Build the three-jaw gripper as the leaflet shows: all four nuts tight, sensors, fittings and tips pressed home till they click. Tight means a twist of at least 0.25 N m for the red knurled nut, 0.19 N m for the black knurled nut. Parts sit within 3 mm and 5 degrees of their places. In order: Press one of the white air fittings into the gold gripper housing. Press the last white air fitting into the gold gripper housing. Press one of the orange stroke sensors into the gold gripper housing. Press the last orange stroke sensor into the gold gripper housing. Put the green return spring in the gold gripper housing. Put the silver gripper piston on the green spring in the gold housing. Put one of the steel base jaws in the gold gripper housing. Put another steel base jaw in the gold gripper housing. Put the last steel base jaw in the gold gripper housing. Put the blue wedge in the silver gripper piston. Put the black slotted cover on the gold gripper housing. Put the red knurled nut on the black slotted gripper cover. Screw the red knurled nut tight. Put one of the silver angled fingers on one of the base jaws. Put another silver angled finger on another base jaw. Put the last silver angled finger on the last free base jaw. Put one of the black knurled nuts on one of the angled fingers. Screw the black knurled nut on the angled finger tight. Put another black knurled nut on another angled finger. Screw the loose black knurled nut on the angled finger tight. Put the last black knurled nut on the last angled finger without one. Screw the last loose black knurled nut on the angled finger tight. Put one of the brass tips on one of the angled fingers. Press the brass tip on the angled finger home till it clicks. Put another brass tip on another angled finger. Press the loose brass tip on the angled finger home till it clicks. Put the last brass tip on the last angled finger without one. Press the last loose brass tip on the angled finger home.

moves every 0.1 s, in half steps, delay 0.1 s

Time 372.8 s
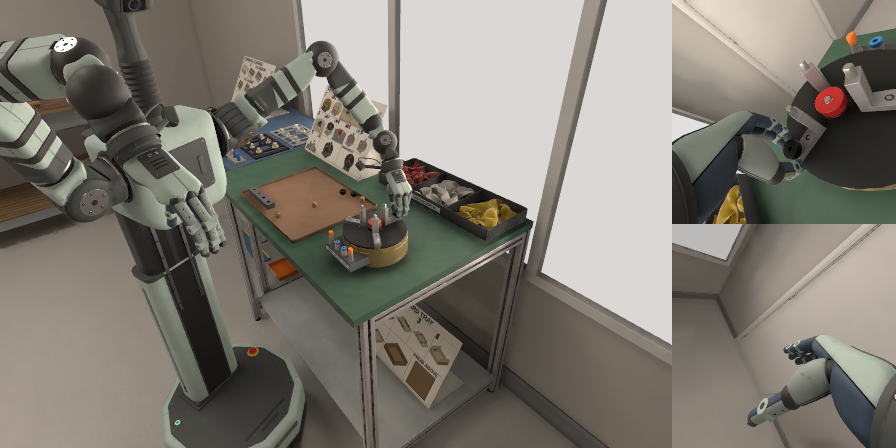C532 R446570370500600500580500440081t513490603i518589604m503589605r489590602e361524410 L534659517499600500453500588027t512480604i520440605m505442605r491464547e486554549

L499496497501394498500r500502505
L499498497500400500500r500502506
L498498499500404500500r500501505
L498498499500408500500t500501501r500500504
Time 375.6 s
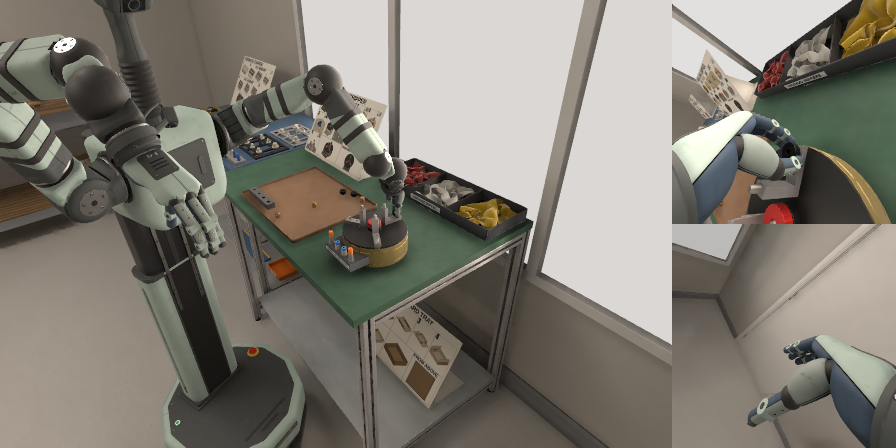C532 R446570369500600500580500440081t513490603i518589604m503589605r489590602e361524411 L535658517499600500479500402016t514475604i520447605m505446605r491466553e488559507

L499496504499610497500t501477491i498510497m500510496r500500498
L499498504500608500500t501475490i498512496m500511496r500500498
L501498504500608500500r500500498
L500498506498604499500t500477491i498512496r500499498
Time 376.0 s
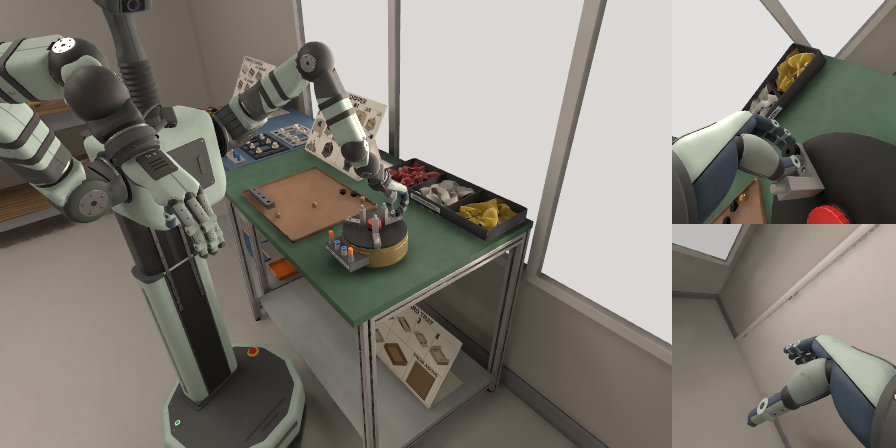C532 R446570369500600500580500440081t513490603i518589604m503589605r489590602e361524410 L534658517499600500414500448015t514475604i520447605m505446605r491466551e485549516

L500498506499598497500t499478492i498511496m500510496r500499498e501494612
L503498505501594498500t499480493i498510497m500509497r500499498
L503498505500594500500t498481493i499509497m500508497r500499498
L503498505498600499500t498483494i499508497m500507497
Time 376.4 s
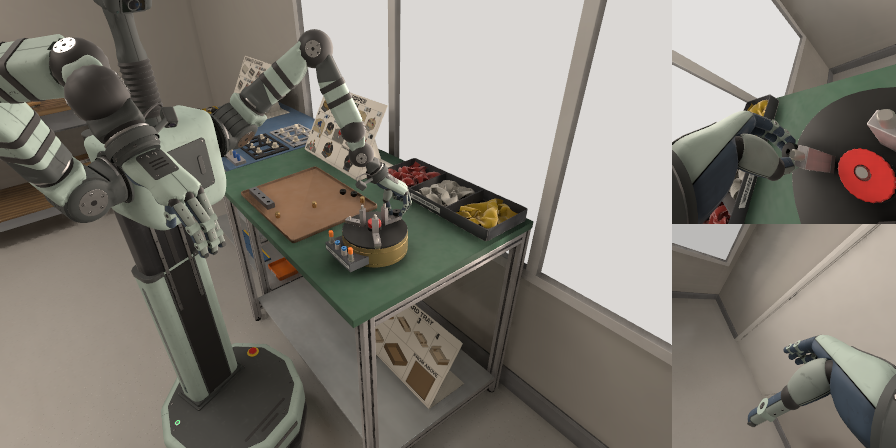C532 R446570369500600500580500440081t513490603i518589604m503589605r489590602e361524410 L534659517499600501402499520016t514475604i520448605m505446605r491465549e484546538

L503498505498606499500t498484494r500499499
L503498503501610498500t498485495i499507498
L503498503501612498500t498483494i499508498
L503498503500612500500t498481493i498509497m500508497
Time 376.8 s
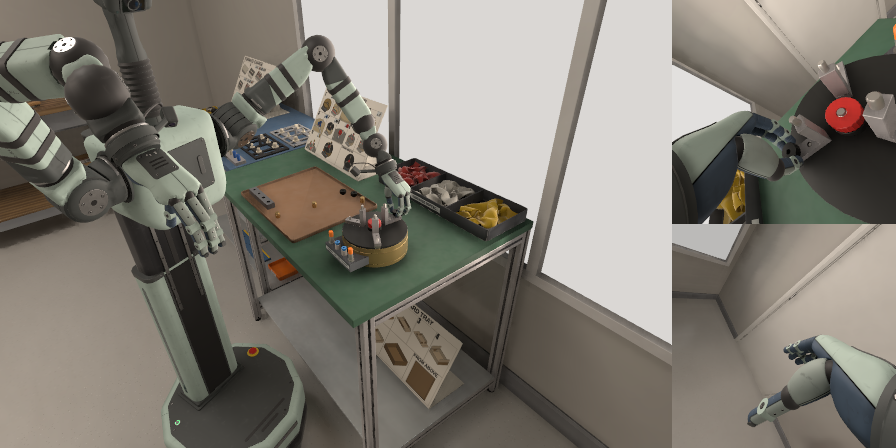C532 R446570370500600500580500440081t513490603i518589604m503589605r489590602e361524410 L534659517500600501453499588016t513475604i520448605m505446605r491464547e487555548

L503498503500606500500
L503498505500586500500
L503498505500548500500t498481493m500509496
L501498503500518500500t498481493i498510497
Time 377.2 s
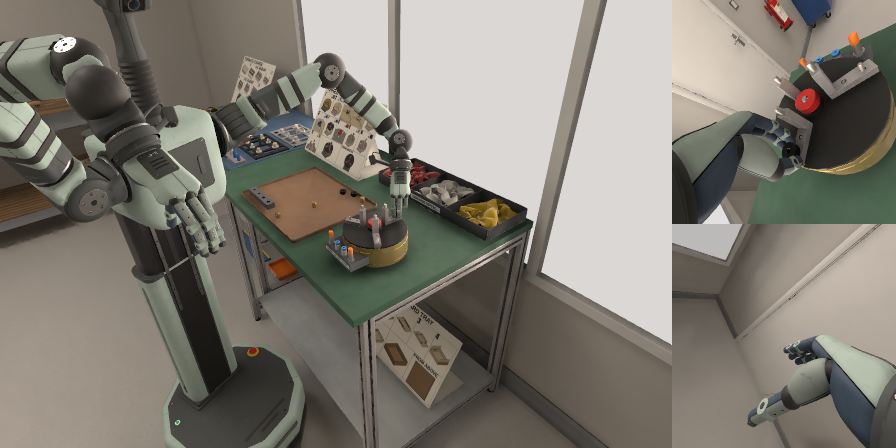C532 R446570370500600500580500440081t513490603i518589604m503589605r489590602e361524410 L534659517499600500517500599016t513475604i520447605m505445605r491464547e492564546

L501498503501508498500t498480493i498511496m500510496
L501498503501506498500
L503498503502504501500
L504498501502504501500
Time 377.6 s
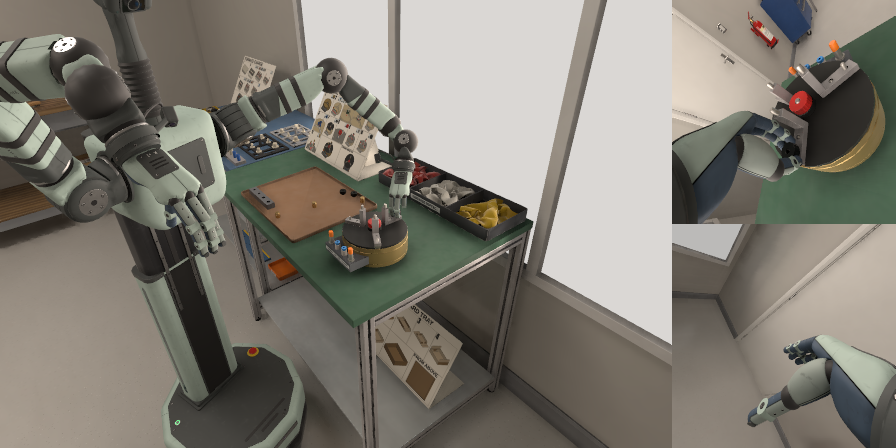C532 R446570370500600500580500440081t513490603i518589604m503589605r489590602e361524410 L534659517500600500527500596016t512474604i520447605m505445605r491464547e493566546

hold
hold
L498498499500500500500
hold
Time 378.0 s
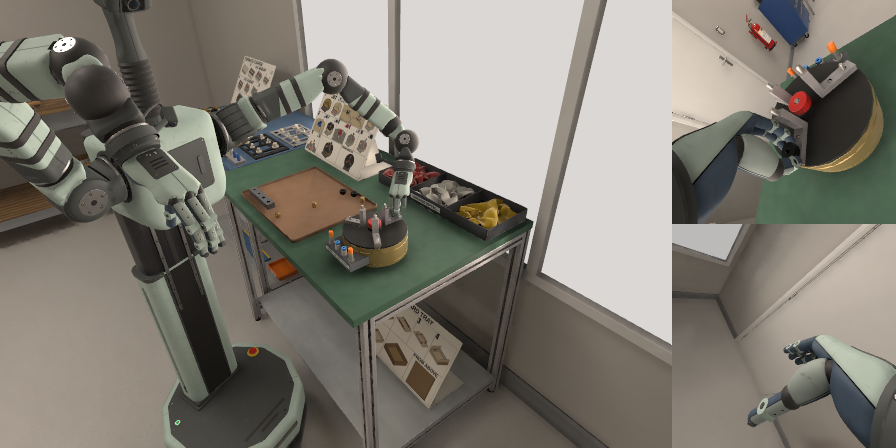C532 R446570370500600500580500440081t513490603i518589604m503589605r489590602e361524410 L534659517499600500528500596016t512474604i520447605m505445605r491464547e493567546

hold
L500498500
L496498499500500500500
hold
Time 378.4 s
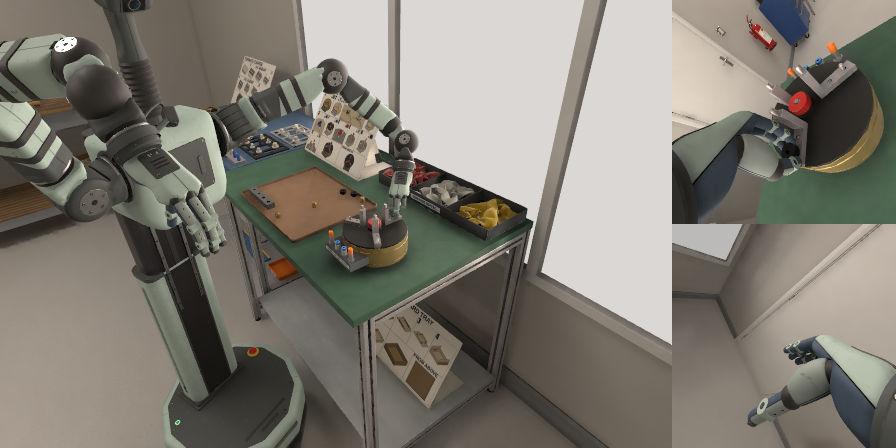C532 R446570370500600500580500440081t513490603i518589604m503589605r489590602e361524410 L534659517499600500528500596016t512475604i520448605m505445605r491464547e493566546

L498498499t500480493i499509497
hold
Lt501484495i499507498m500508497
L502498501t500494498i499502499m500503499
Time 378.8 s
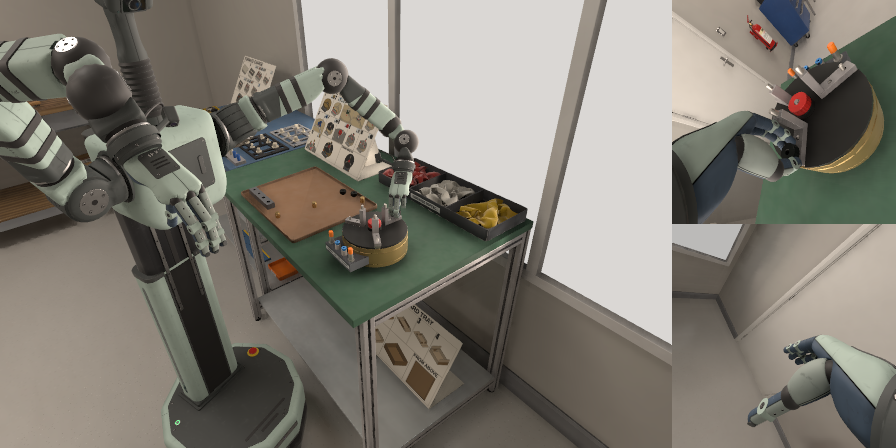C532 R446570370500600500580500440081t513490603i518589604m503589605r489590602e361524410 L534659517499600499528501596016t511475604i520449605m505445605r491464547e493566546

L504498501503498499500t500501500i499500500m500499500
L504498501503490499500i499499500
L503498503502478501500
L503498503500458500500t499500500i500499500m500499500
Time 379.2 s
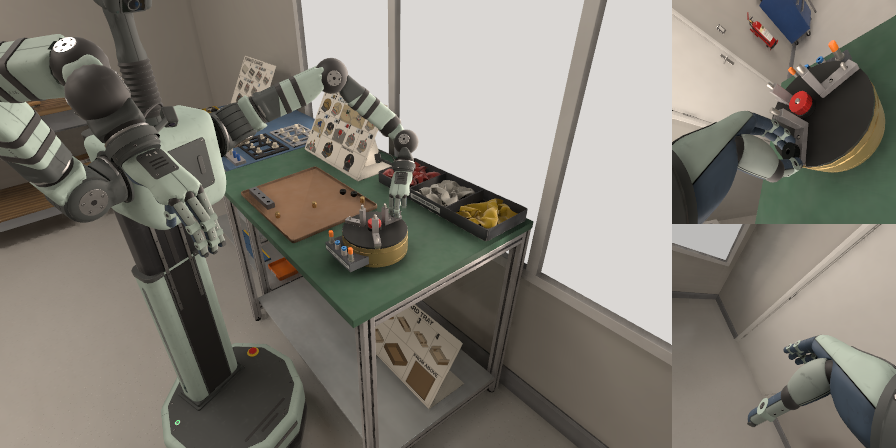C532 R446570370500600500580500440081t513490603i518589604m503589605r489590602e361524410 L534659517500600500525500597019t511477604i520447605m505444606r491464547e493566546

L501498503500436500500t499502500i500498500m500497500
L501498503502414501500t499505500i500497500m500495500
L499498502502398501500i499497499m500497500
L497498501502390501500t500503500m500499500r500500501
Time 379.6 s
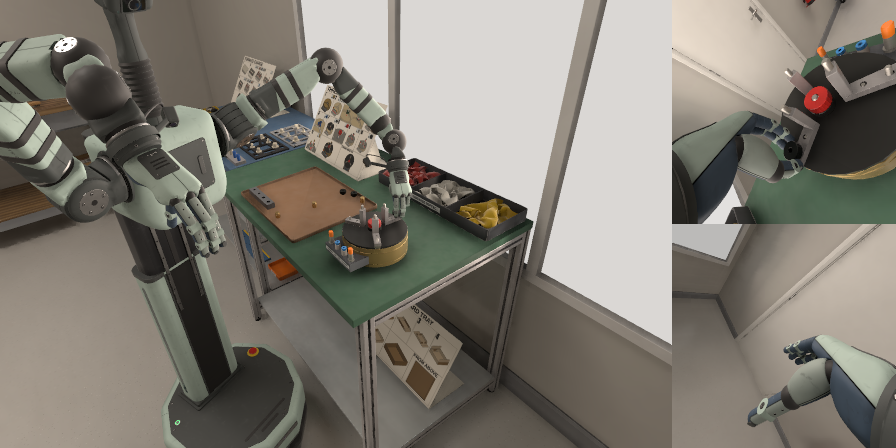C532 R446570370500600500580500440081t513490603i518589604m503589605r489590602e361524410 L535659517499600500480500598024t511479604i520444605m505441606r491464547e489558548

L496498501502388501500t501501500i500498500r500501504
L497498501501394498500t502500500
L498496499501398498500r500501504
L498498499500402500500r500501504
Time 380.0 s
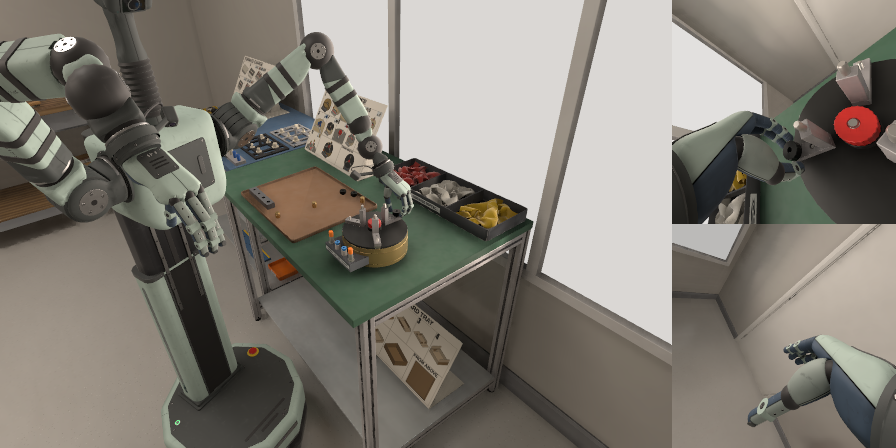C532 R446570370500600500580500440081t513490603i518589604m503589605r489590602e361524410 L534659517499600500415499552029t511482604i520441605m505440606r491465550e484549544

L498498499502404501500r500501504
L501498498502404501500
L499498497503400499500
L498500499501394498500r500500501
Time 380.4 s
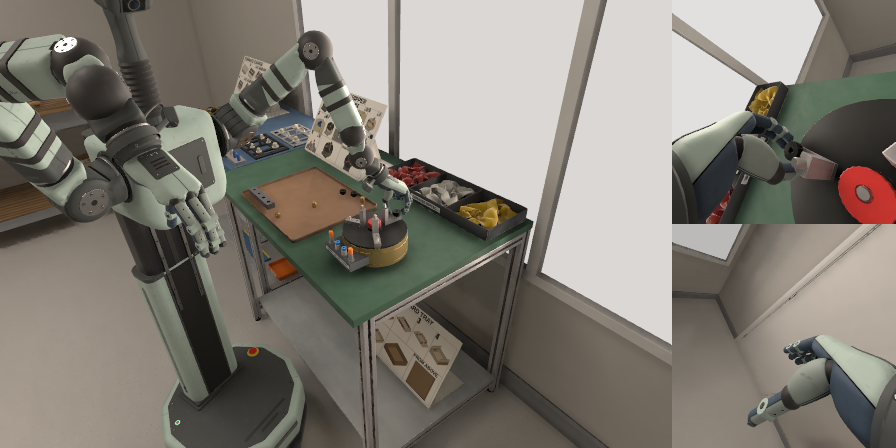C532 R446570369500600500580500440081t513490603i518589604m503589605r489590602e361524410 L534658517499600500402499482029t512481604i520441605m505440606r491466554e484546526

L498500499500390500500
L500500500500388500500
L498500499502388501500
L498500499501390503500
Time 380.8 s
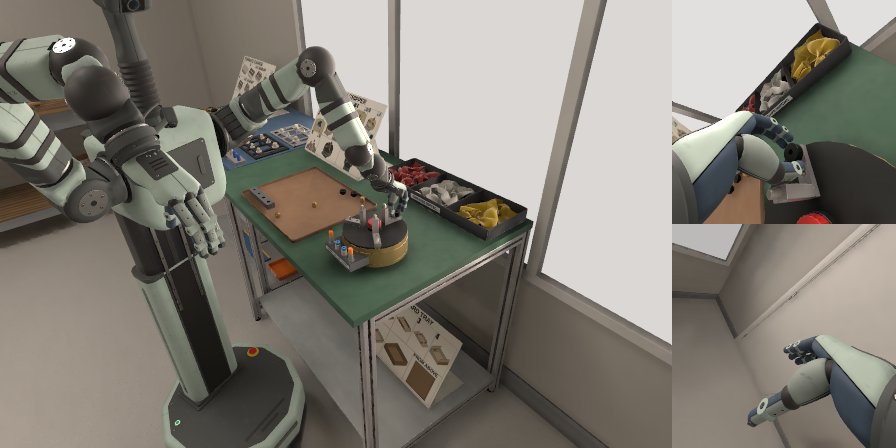C532 R446570369500600500580500440081t513490603i518589604m503589605r489590602e361524410 L535658517500600500454500411029t512481604i520441605m505440606r491466555e487556507

L498500499499394502500
L498500499500408500500
L496500501500440500500
L496500501500472500500
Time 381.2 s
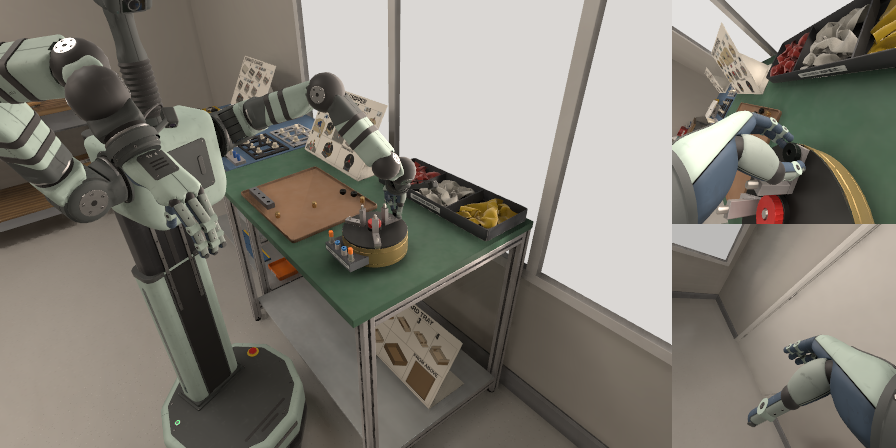C532 R446570369500600500580500440081t513490603i518589604m503589605r489590602e361524410 L535658517500600501519501402029t512481604i520441605m505440606r491466555e490567504

hold
L497498501500498500500
hold
hold
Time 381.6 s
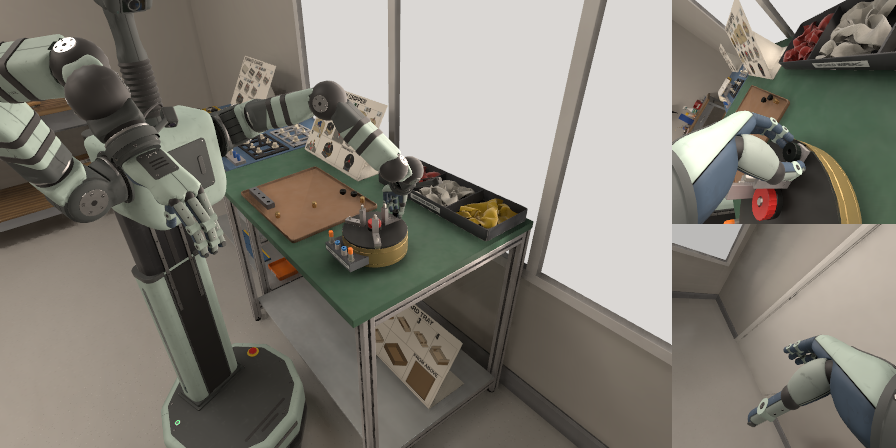C532 R446570369500600500580500440081t513490603i518589604m503589605r489590602e361524411 L535658517500600501532501405029t512481604i520441605m505440606r491466555e490570503

L497500501498506499500t501497500i500502500m500503500
L497500503498510499500t501495500i500505500m500506500
L497498503500516500500
L497496501500526500500t500496500i500505500m500506500
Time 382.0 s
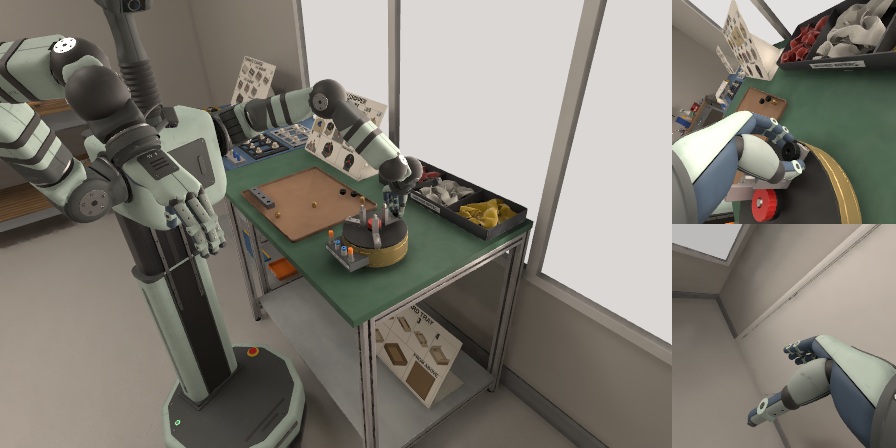C532 R446570369500600500580500440081t513490603i518589604m503589605r489590602e361524410 L535658517500600500529500404024t513479604i520443605m505442606r491466555e490569504

L496498501500544500500t500496499i500501500m500502499
L497498503501560498500t501487496i499505498m500506497r500500498
L499498502501582498500t502478492i499509496m500509495
L499498502500600500500t502476491i498511496m500511495r500500498
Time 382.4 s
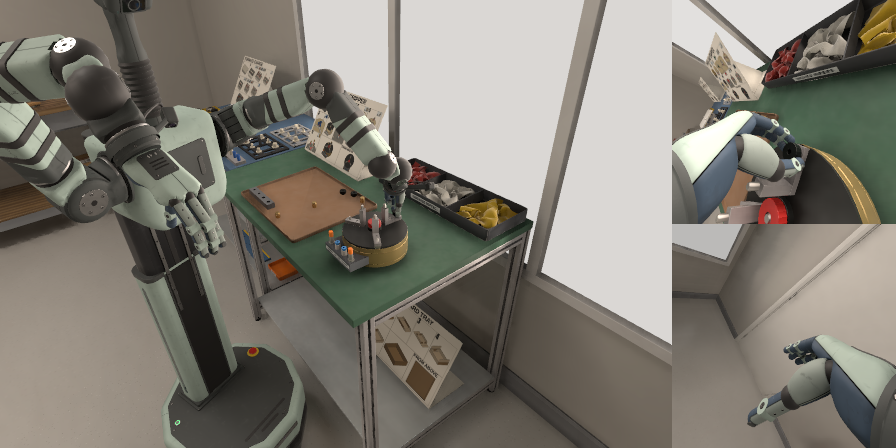C532 R446570369500600500580500440081t513490603i518589604m503589605r489590602e361524411 L535658517500600500489500401018t513477604i520446605m505446605r491466554e488559506

L499498504500608500500t502476491i498512496r500500498
L499498504499610497500r500500498
L501498504498610499500t501477491r500500498e494462568
L501498503500610500500r500500498
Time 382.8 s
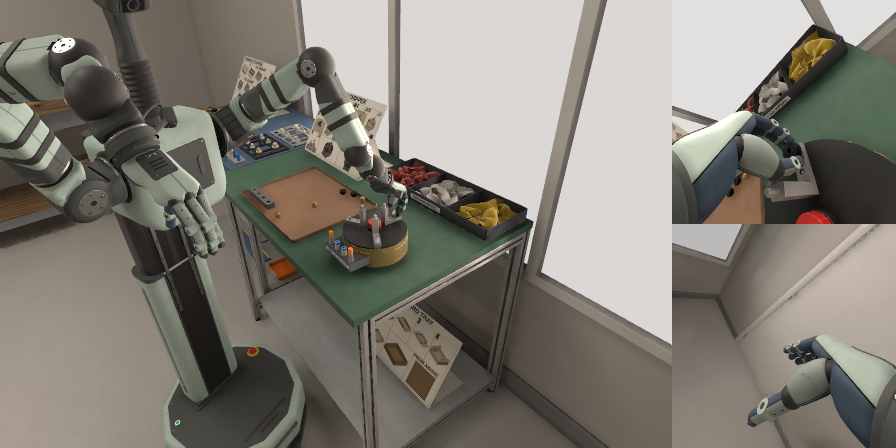C532 R446570369500600500580500440081t513490603i518589604m503589605r489590602e361524410 L534659517500600500427500432017t514476604i519446605m505447605r491466552e485551512

L501498503499604497500
L499498502499596497500r500500498
L499498502500594500500
L501498503500596500500t500477491r500499498
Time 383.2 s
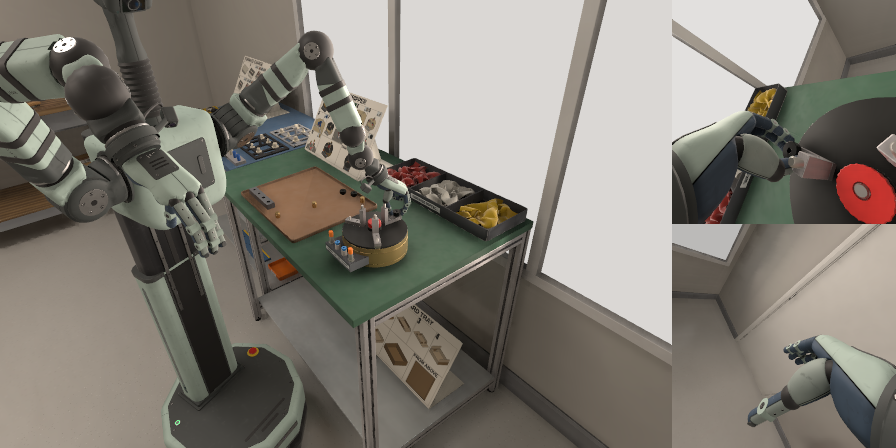C532 R446570370500600500580500440081t513490603i518589604m503589605r489590602e361524410 L534659517500600500400500503016t514475604i519446605m505447605r491466550e484546532

L501498503498598499500
L499498502498604499500
L499498502498610499500r500499498
L499498502500612500500
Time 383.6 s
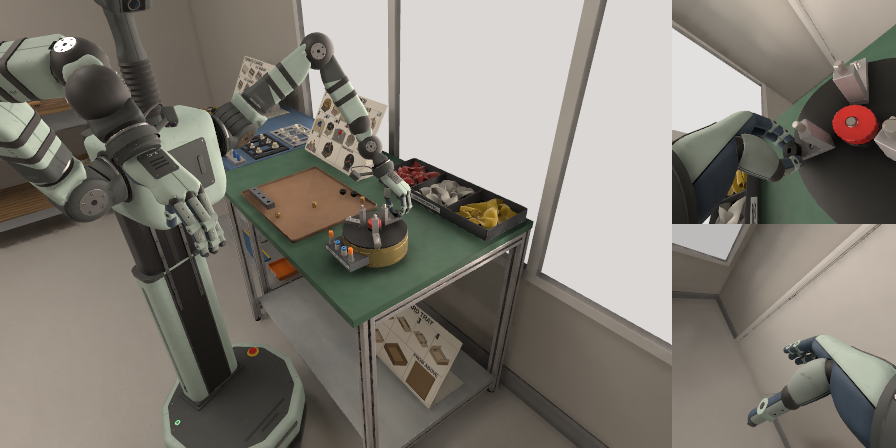C532 R446570370500600500580500440081t513490603i518589604m503589605r489590602e361524410 L534659517500600500429499570016t513475604i519446605m506447605r491465548e485551547

L499498502501610498500
L499498502501604498500
L499498504500588500500
L499498504502550501500
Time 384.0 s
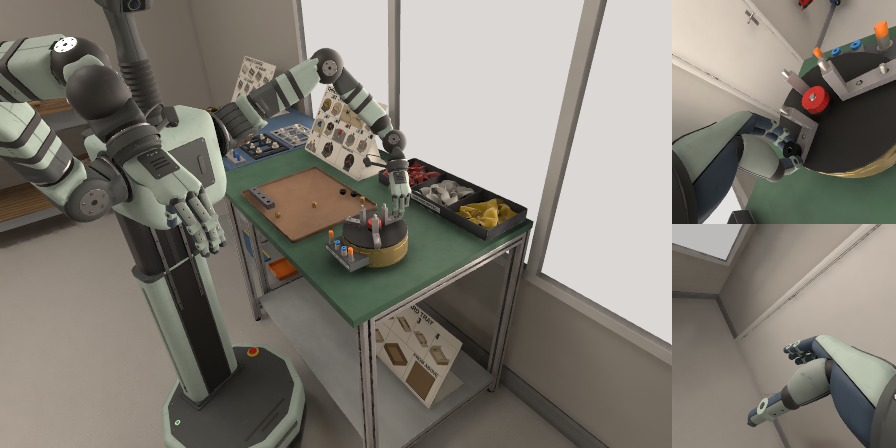C532 R446570370500600500580500440081t513490603i518589604m503589605r489590602e361524410 L534659517501600500502500600016t513475604i519446605m506447605r491464547e491561547

L499498504502518501500
L497498503500506500500
L499498504500506500500
L499498502502506501500
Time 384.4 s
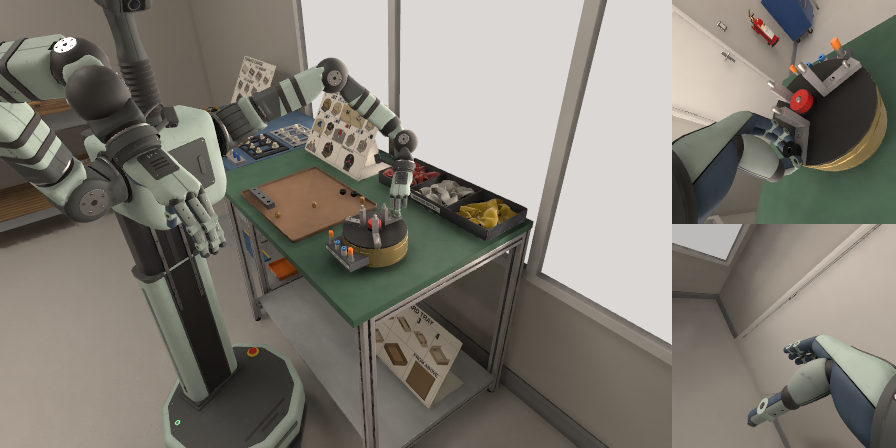C532 R446570369500600500580500440081t513490603i518589604m503589605r489590602e361524410 L534659517500600499526500597016t513475604i519445605m506447605r491464547e493566546

L499498502502504501500
hold
hold
Lt500481494i499511497m499509497
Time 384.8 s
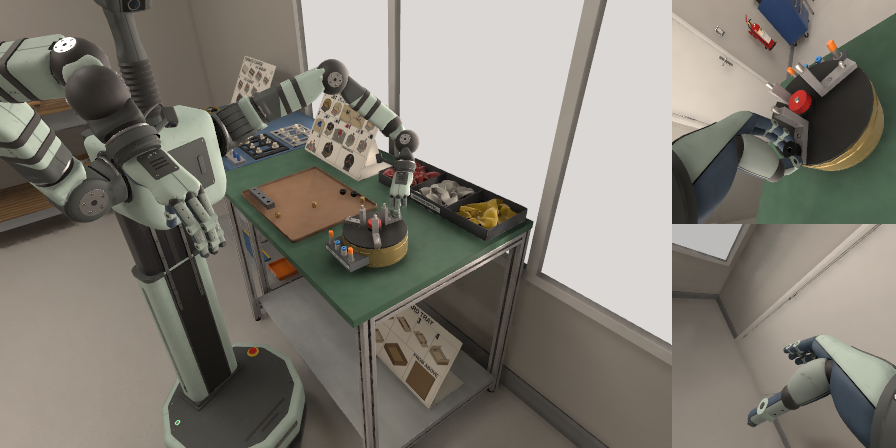C532 R446570369500600500580500440081t513490603i518589604m503589605r489590602e361524410 L534659517500600500529500596016t513475604i519445605m506447605r491464547e493567545

L497498501500498500500t500492498i500505499m500504499
L499498502500488500500t500501500i499500500m501500500
L499498502502476501500i499500500m501500500
L497498501502456501500t500501500i499499500m500500499
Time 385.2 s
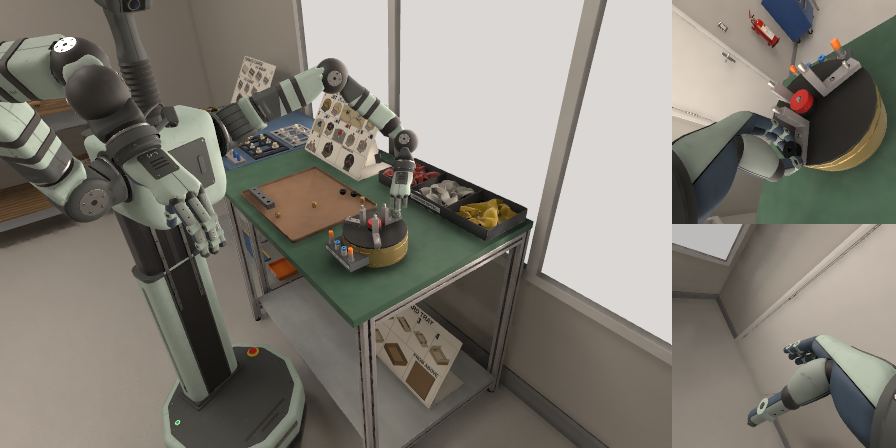C532 R446570370500600500580500440081t513490603i518589604m503589605r489590602e361524410 L535659517500600500523500597019t513476604i520444605m506445605r491464547e493566546

L497498501500434500500m499500499e480462516
L497498501500414500500t500502499i500498499m499498499
L496498501500398500500t501503500i500496500m500496500
L496496501500390500500t501503500
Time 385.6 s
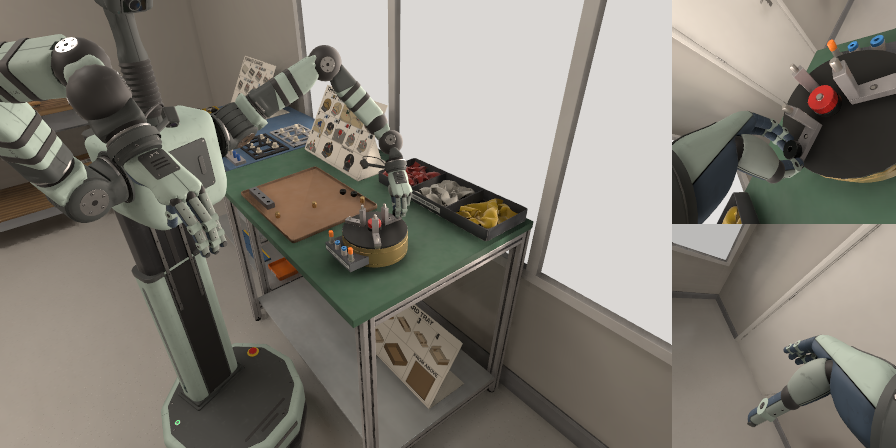C532 R446570370500600500580500440081t513490603i518589604m503589605r489590602e361524410 L535659517499600500469500595022t513478604i519442605m505444605r491464547e489558549

L497496501500390500500i500498500r500501502
L498498499502394501500t500501500i501500500r500501504
L499498497503398499500i501501500r500502506
L499498497501402498500m500499500r500502505
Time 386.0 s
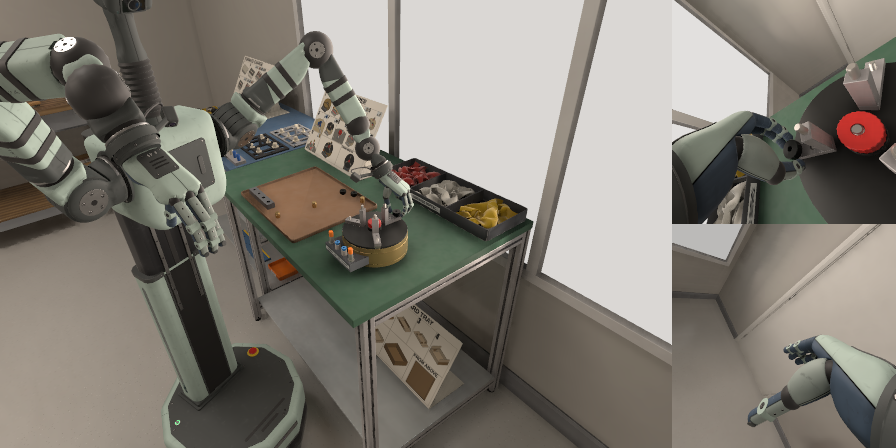C532 R446570370500600500580500440081t513490603i518589604m503589605r489590602e361524410 L534659518499600500409499542027t513480604i520440605m506441605r491465549e484549545

L499498497501406498500r500501505e504494411
L498498499500406500500
L498498499500404500500
L501500498500398500500
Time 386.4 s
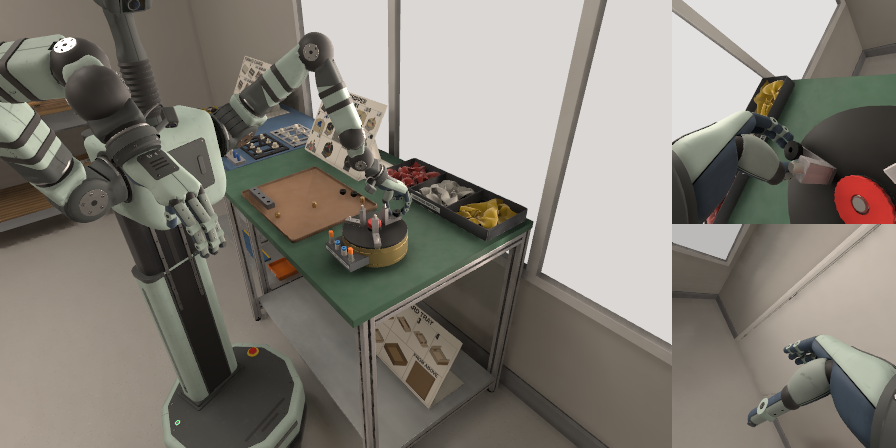C532 R446570369500600500580500440081t513490603i518589604m503589605r489590602e361524410 L534659517500600500404500472027t513480604i520440605m506440605r491467555e485547527

L499500497502392501500
L498500499502388501500
L498500499500388500500t500500501
L498500499499390502500
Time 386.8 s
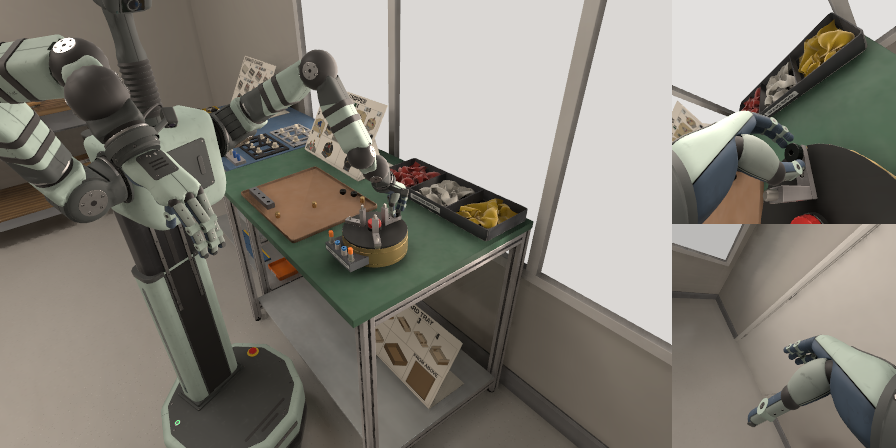C532 R446570369500600500580500440081t513490603i518589604m503589605r489590602e361524410 L535658517501600501463501407028t513481604i520441605m506440605r491466555e487556509

L498500499499392502500
L496502499500410500500
L496502499498442499500
L497498501498472499500
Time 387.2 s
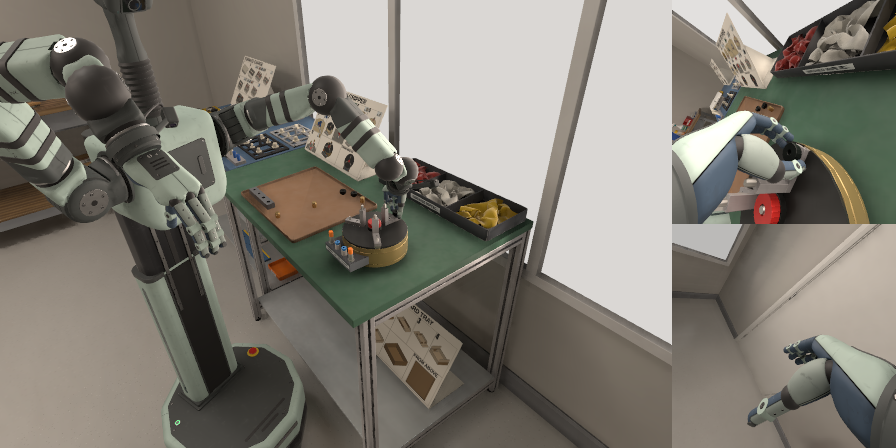C532 R446570369500600500580500440081t513490603i518589604m503589605r489590602e361524410 L535658517501600500528500404028t513481605i520441605m506440605r491466555e491569504

hold
L496498501
hold
hold
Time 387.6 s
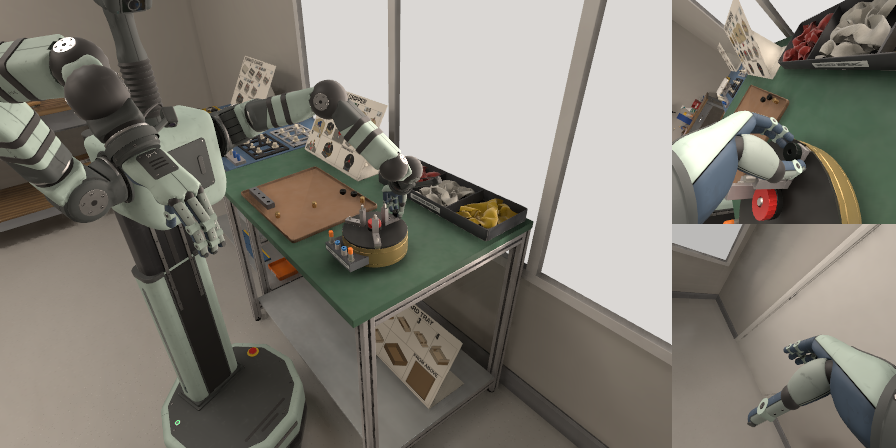C532 R446570370500600500580500440081t513490603i518589604m503589605r489590602e361524411 L534658517501600500531500405028t513481605i520441605m506440605r491466555e491569504

L499500502501504503500t500496499i500502500m500502500
L499500502501508503500t500494499i500505500m500504500
L499498502500516500500t500494500m500504500
L497498501501528498500i500505500m500504500
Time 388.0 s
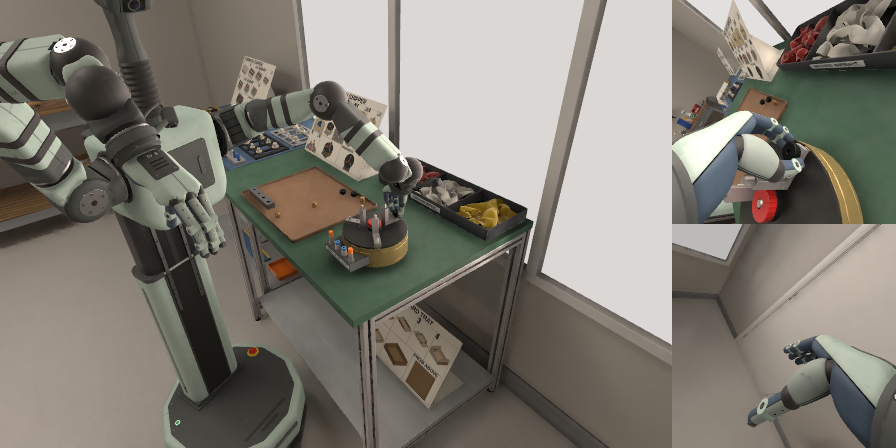C532 R446570369500600500580500440081t513490603i518589604m503589605r489590602e361524410 L535658517500600501527501404022t513477604i520443605m506443605r491466555e491570503

L497498503500544500500t500502500i500504500m500505500
L497498503500560500500t500496499i499502500m500502500
L497498503500582500500t500485495i499506498m499505498r500500498
L497500501498600499500t501475491i498509496m499507496
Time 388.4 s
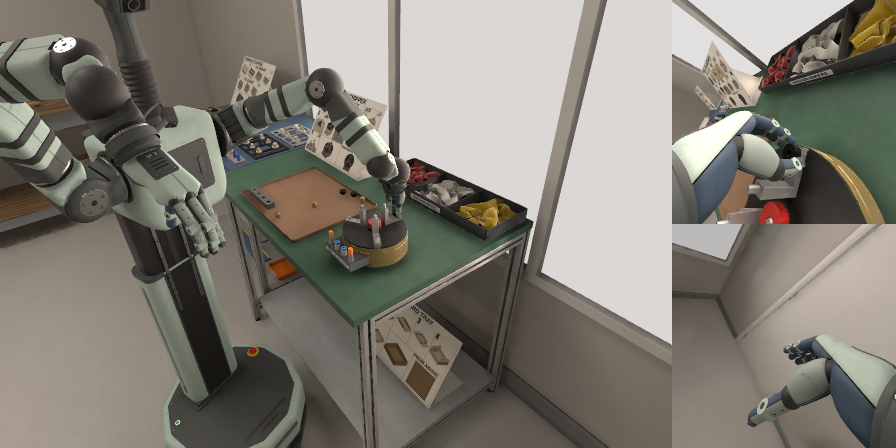C532 R446570369500600500580500440081t513490603i518589604m503589605r489590602e361524411 L535658517500600501479501402018t514477605i520447605m505446605r491466555e488560507

L497498503498608499500t501474490i498510496m499509496r500500497
L497498503500612500500t500475490i498511496m500510496
L498498506500612500500r500500498
L500498506500610500500r500500498
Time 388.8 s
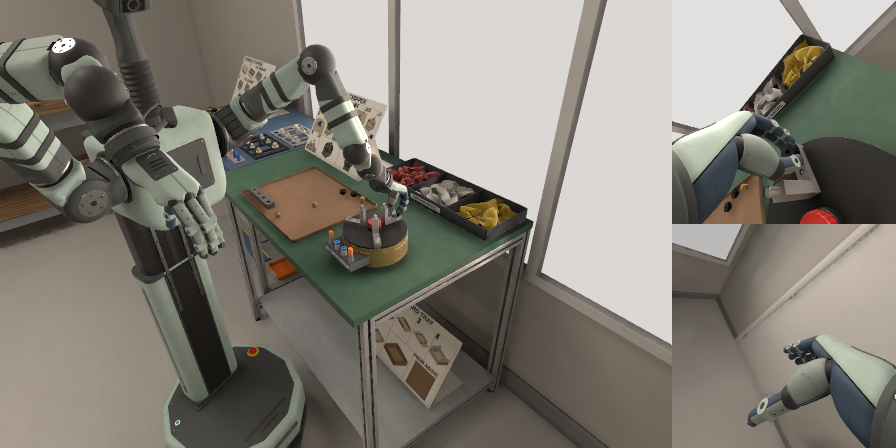C532 R446570369500600500580500440081t513490603i518589604m503589605r489590602e361524410 L534659516499600501420500440015t515474604i519447605m505446605r491466552e485551513

L500498506499602497500r500500498
L500498506499596497500
L502498507500594500500t499477491r500499498
L502498507500594500500
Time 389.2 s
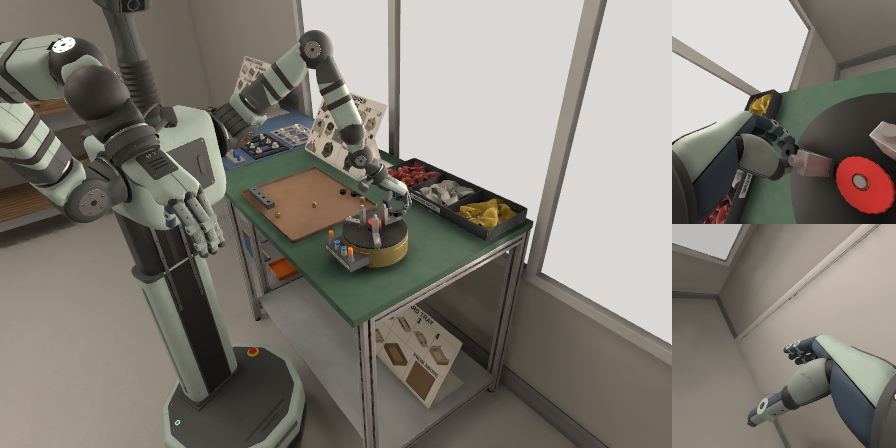C532 R446570369500600500580500440081t513490603i518589604m503589605r489590602e361524410 L534659516499600500401499512015t515474604i519447605m505446605r491466550e484546533

L503498505500598500500t498478492i499510497r500499498
L504500506500606500500t498479492m500509496r500499498
L504498506498612499500t497480492
L504498506499612497500i499509497r500499499
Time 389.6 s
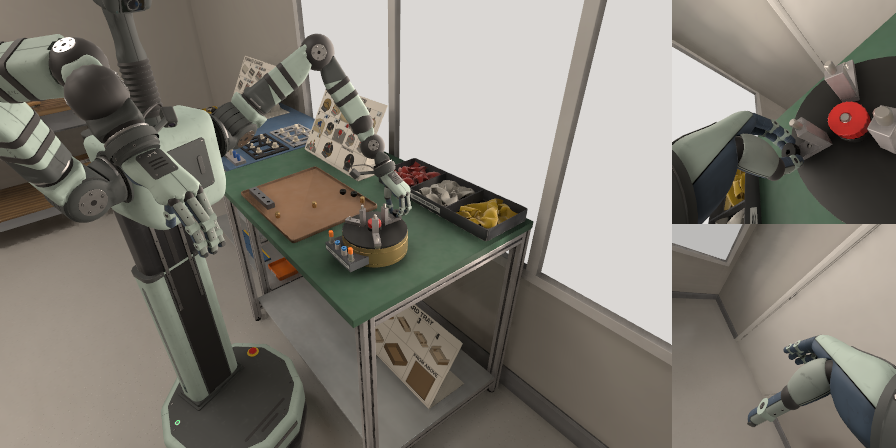C532 R446570370500600500580500440081t513490603i518589604m503589605r489590602e361524410 L534659517499600501436499577015t514475604i520448605m506446605r491465548e485551547

L505498504499612497500t497480493
L503498503500608500500
L503498503500586500500
L503498503501548498500t498481493i498508497
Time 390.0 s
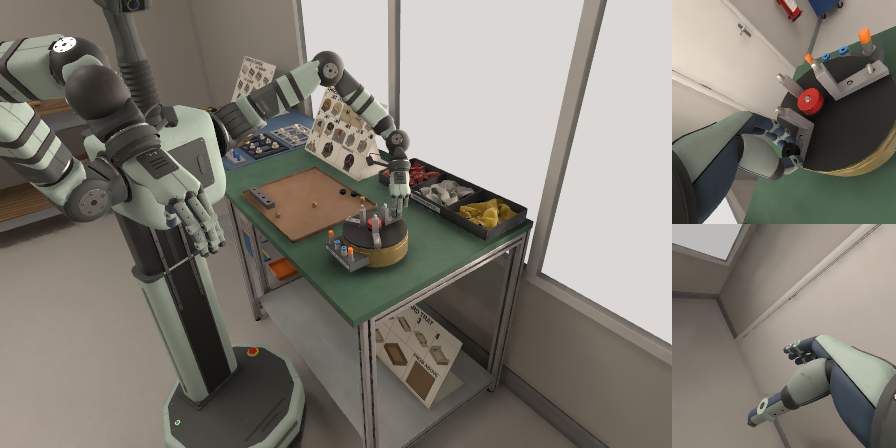C532 R446570370500600500580500440081t513490603i518589604m503589605r489590602e361524410 L534659517499600500510500599016t513475604i521448605m506445605r491464547e491562547

L503498503501520498500
hold
L503498503500504500500t498480493i498510497m499511496
L504498501500506500500t499479492
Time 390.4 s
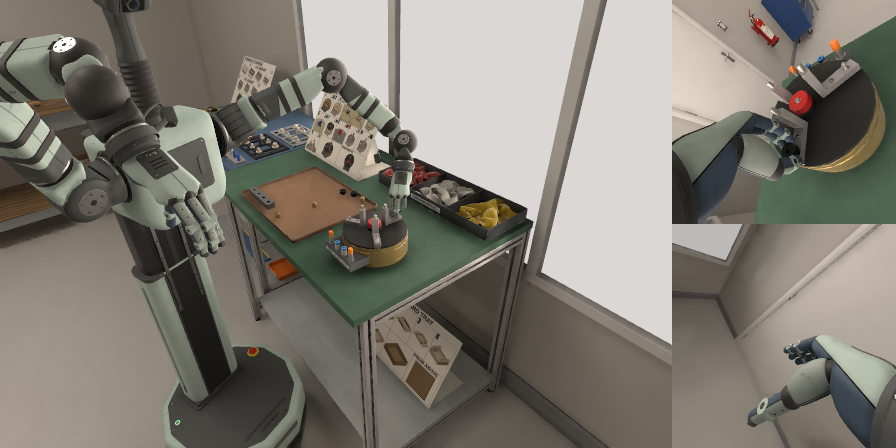C532 R446570370500600500580500440081t513490603i518589604m503589605r489590602e361524410 L534659517500600500525500597016t513474604i520447605m506445605r491464547e493566546

hold
L502498501503502499500t499480492
hold
hold
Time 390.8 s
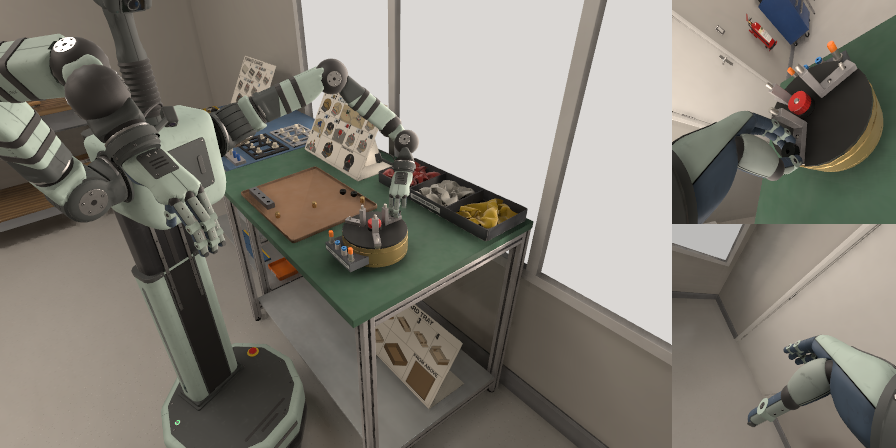C532 R446570370500600500580500440081t513490603i518589604m503589605r489590602e361524410 L534659517500600500528500596015t513474604i520447605m506444605r491464547e493566546

L498498499500500500500
hold
hold
hold
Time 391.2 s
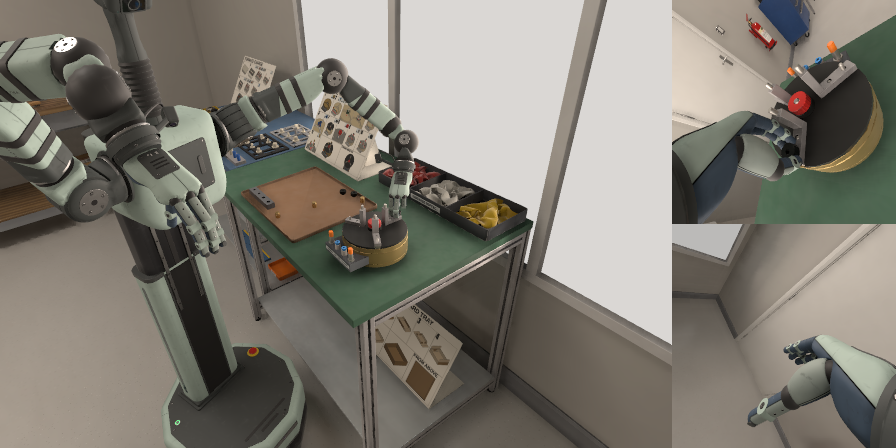C532 R446570370500600500580500440081t513490603i518589604m503589605r489590602e361524410 L534659517499600500528500596015t513474604i520448605m506445605r491464547e493566546

L498498499500500500500
hold
L498498499
hold
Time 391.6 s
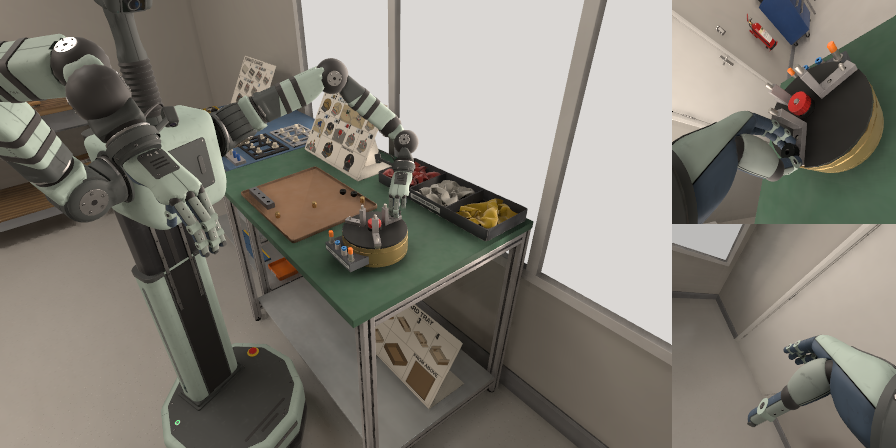C532 R446570370500600500580500440081t513490603i518589604m503589605r489590602e361524410 L534659517499600500528500596015t512474604i520448605m506445605r491464547e493566546

Lt500484495i499506498m499509497
L502498501t500494498i500502499m500503499
L504498501503498499500t501500500i500499500m500499500
L504498501503488499500t500501500
L504498501500478500500i499500500
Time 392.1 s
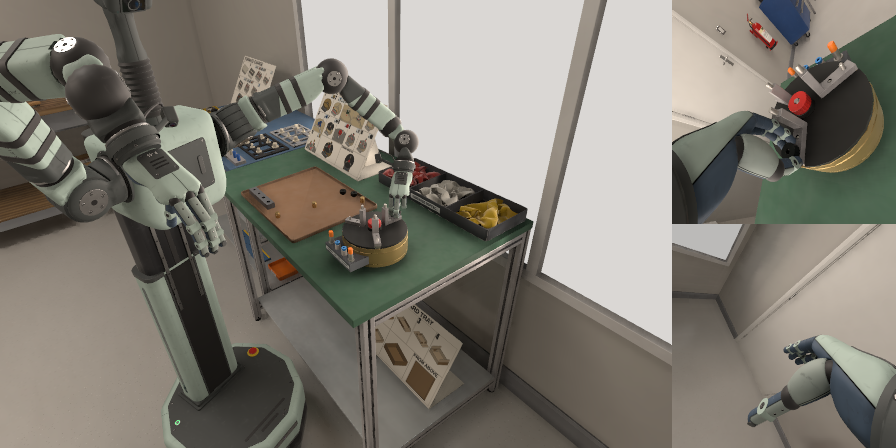C532 R446570370500600500580500440081t513490603i518589604m503589605r489590602e361524410 L534659517500600500527500596017t513475604i521447605m506444605r491464547e493566546

L501498503500458500500t499501500i499500500m500499500
L501498503502436501500t499502500i500498500m500497500
L499498502502416501500t499504500i500496500m500495500
L499498502500398500500m500497500
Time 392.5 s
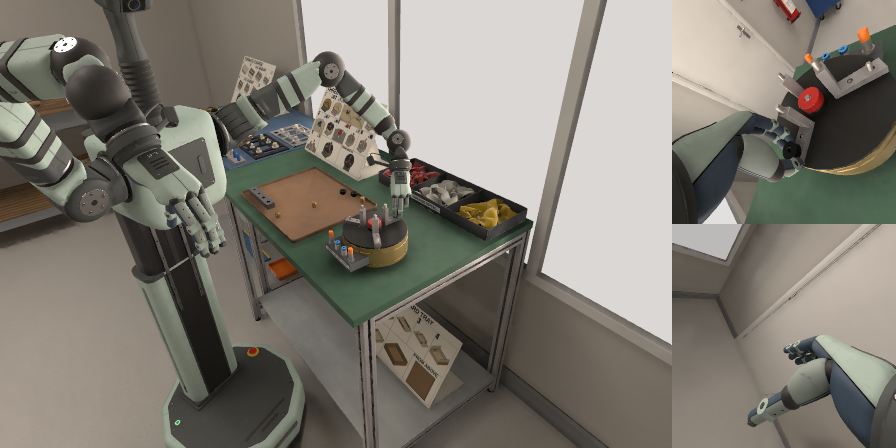C532 R446570370500600500580500440081t513490603i518589604m503589605r489590602e361524410 L535659517499600500488500599022t512478604i521444606m506442605r491464547e489558548

L497498501500392500500m500499500
L497498501503390499500t500501500m500501500r500501504
L498498499503392499500
L498498499501396498500i499499500r500500505
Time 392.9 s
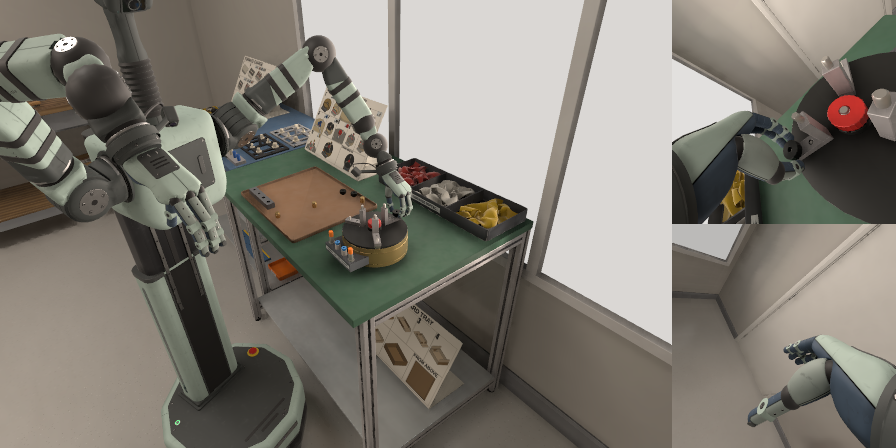C532 R446570370500600500580500440081t513490603i518589604m503589605r489590602e361524410 L534659517499600501419499559027t512481604i521441605m506440605r491465549e484549544

L498498499501404498500t501500500r500501505
L498498499500406500500
L499498497500404500500r500501503
L499498497502400501500
